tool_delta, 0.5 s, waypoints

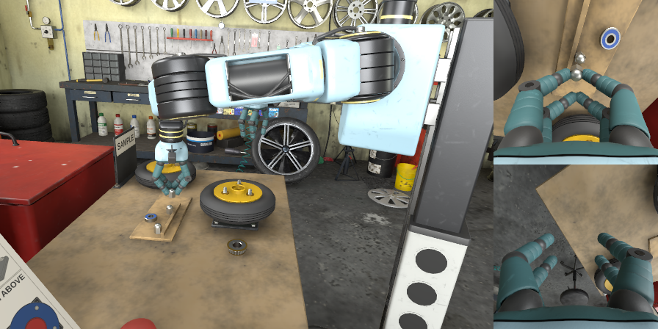R 36 256 1047, 0 100 0, -49 0 -87, 58, tips 18 -37 131, 19 37 131, -19 37 131, -19 -37 131. L -183 356 786, -1 100 1, -98 -1 -22, 11, tips 19 14 130, 19 -13 130, -19 -5 127, -19 6 128. Base. Camera 426, 2 34 94, 100 -5 0

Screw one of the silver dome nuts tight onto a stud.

R501501500500500500501t500499500i500500500m500500500r500499500 L548396443501501422489t500486494i500523488m500513493r500486493 B500500500
